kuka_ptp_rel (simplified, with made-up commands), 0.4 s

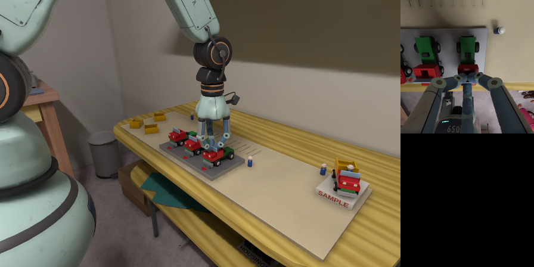R joints 12 24 119 3 30 106, 405 -88 86, 1 0 -100, -51 -86 0, 4, tips 0 -8 146, 8 4 146, -10 6 147. Torso joints 290. Base. Camera -1 -508 384, 59 69 -41, 75 -66 -2

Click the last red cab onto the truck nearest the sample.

PTP_REL {A1 0.00, A2 -0.15, A3 -0.11, A4 0.00, A5 0.28, A6 0.01}
GRIP(17.7)
SET_thumb({thumb_x 0.0, thumb_y -7.2, thumb_z 0.8})
SET_index({index_x 6.1, index_y 3.6, index_z 0.7})
SET_middle({middle_x -3.5, middle_y 1.3, middle_z 0.1})
